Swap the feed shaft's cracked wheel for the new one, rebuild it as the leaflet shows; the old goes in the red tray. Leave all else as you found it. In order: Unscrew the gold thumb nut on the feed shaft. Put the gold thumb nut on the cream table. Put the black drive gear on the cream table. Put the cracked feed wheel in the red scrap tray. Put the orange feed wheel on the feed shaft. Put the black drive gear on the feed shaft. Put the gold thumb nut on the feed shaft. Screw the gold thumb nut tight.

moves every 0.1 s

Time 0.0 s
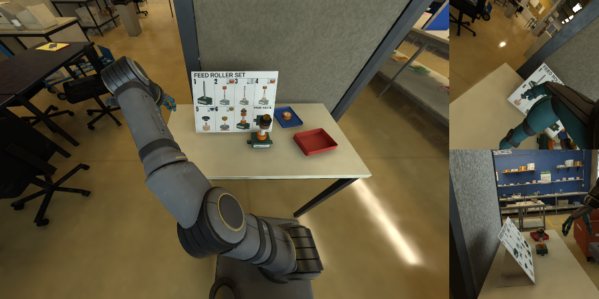C552 R452585345500600500509500600081t513490603i518589604m503590605e497566260

R501499501
R501497501
R501491500e500491500
R501482500e500482499
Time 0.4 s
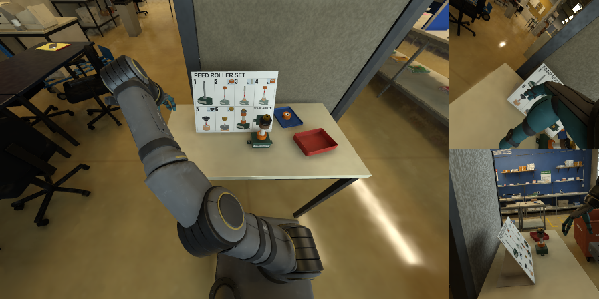C552 R452585345500600500509500600081t513490603i518589604m503590605e497567260

R501473500e500474500
R501466501e500472503
R501466501e500471503
R501468501e500471502
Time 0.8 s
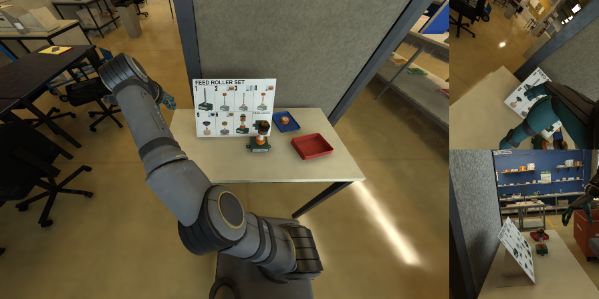C552 R452584345500600500509500600081t513490603i518589604m503590605e497568261

R502470500e500471500
R502472500e500472500
R502477500e500473497
R501486501e499480497
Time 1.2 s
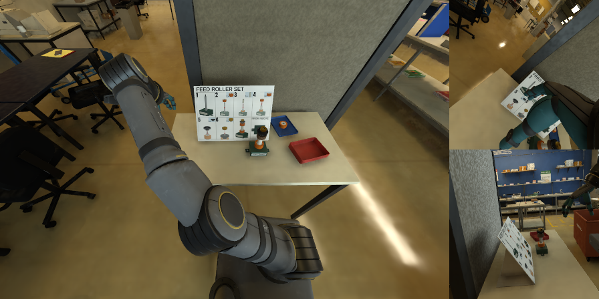C552 R452584345500600500509500600081t513490603i518589604m503590605e497567260

hold
hold
hold
hold
B501497500
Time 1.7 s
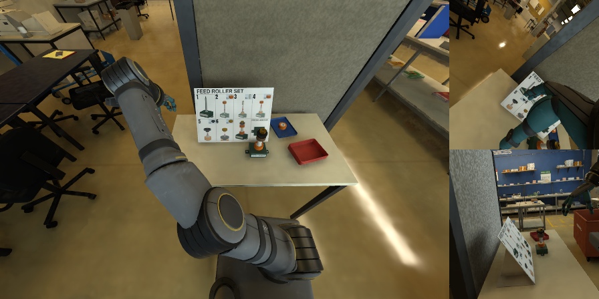C552 R452585345500600500509500600081t513490603i518589604m503590605e497566260

B504486500
B508470500
B512457499
R505498501 B514451499
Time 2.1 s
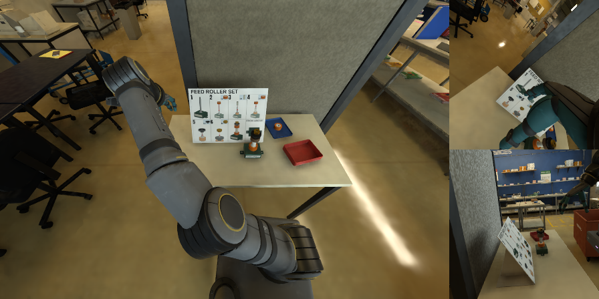C552 R453585345500600500509500600081t513490603i518589604m503590605e498566260

B514452499
B511461499
B507475499
hold
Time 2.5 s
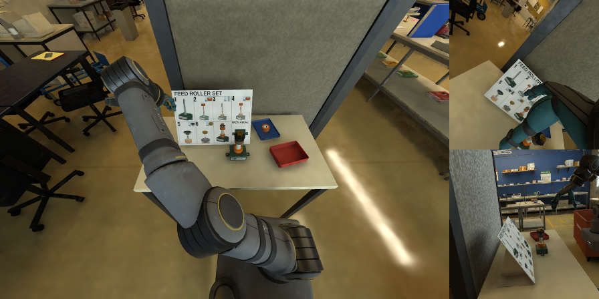C552 R452585345500600500509500600081t513490603i518589604m503590605e495566260

hold
hold
hold
hold
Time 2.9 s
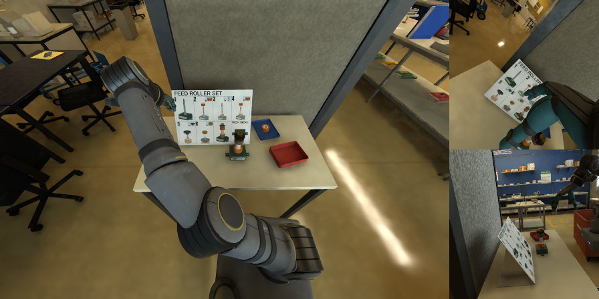C552 R452585345500600500509500600081t513490603i518589604m503590605e497566260

hold
hold
Ri501500500m501500500
Ri502500500
Rm502500500
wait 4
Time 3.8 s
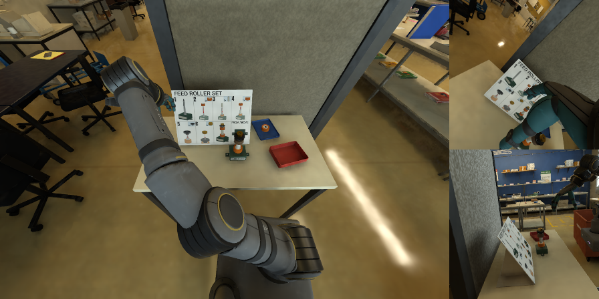C552 R452585345500600500509500600081t513490603i520589604m505590605e497566260

R512505504500501500500t500504501i500495501m500496500
R524511508500503500500t500507501i500492501m500492500
R538519514500509500500t500511501m500488500
R548523517500516501500t500506500i500495500m500489500
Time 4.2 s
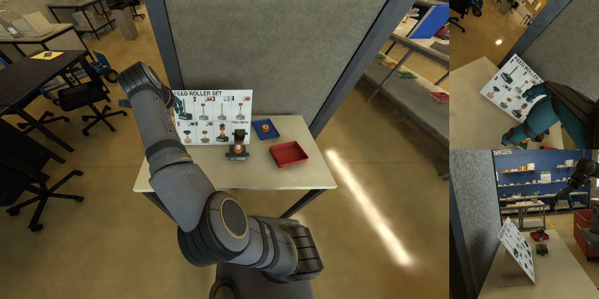C552 R460589347500600500515500599070t513498605i520581605m505580605e498565257

R554527519500526500500t500505500i500495500m500495500
R557528520500535500500t500505500i500495500m500495500
R557528520500541500500t500506500i500495500
R558528520500543500500t500505500i500495500m500495500
